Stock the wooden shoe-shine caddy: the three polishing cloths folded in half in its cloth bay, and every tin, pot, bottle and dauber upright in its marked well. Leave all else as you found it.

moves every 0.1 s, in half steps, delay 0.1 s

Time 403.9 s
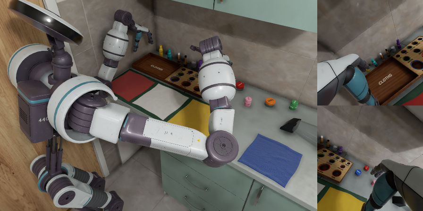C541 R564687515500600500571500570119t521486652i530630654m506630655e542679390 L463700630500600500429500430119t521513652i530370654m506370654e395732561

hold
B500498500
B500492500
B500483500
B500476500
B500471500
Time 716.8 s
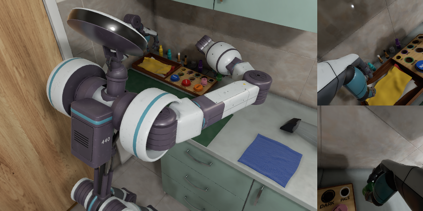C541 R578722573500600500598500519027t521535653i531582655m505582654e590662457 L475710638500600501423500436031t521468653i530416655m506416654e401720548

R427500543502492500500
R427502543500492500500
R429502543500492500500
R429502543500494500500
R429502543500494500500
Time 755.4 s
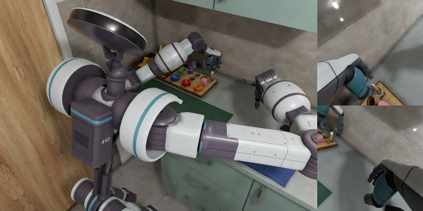C541 R620722502500600500552500585040t521528653i530588654m506588655e608655365 L574721586506600501413506452024t522464653i530420655m505419654e446713544

L485492515500486500500
L479492523498480500500
L474494528498474498500
L469494533498468498500
L465496536498466500500
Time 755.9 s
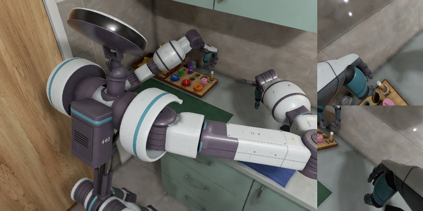C541 R620722502500600500552500585040t521528653i530588654m506588655e608655365 L569718591507600501422506437024t522464653i530420655m505419654e444713545

L462498540498464500500
L462500540500462500500
L464500540500462500500e489500504
L466498538498466498500
L469500535498468498500
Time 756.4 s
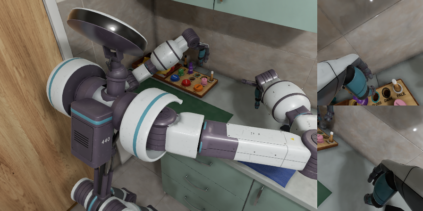C541 R620722502500600500552500585040t521528653i530588654m506588655e608655365 L559717602508600501448505415024t522464653i530420655m505419654e441714545

L471502533500470500500
L474500532500470500500
L476500532500470500500
L476502532500472500500
L476500532498472500500
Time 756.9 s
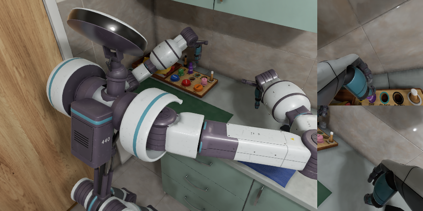C541 R620722502500600500552500585040t521528653i530588654m506588655e608655365 L551718612509600502477505403024t522464653i530420655m505419654e442714545

L476500532498472500500
L478500532500472500500
L477502534500472500500
L477500536500472500500
L477500536498470500500e509484508
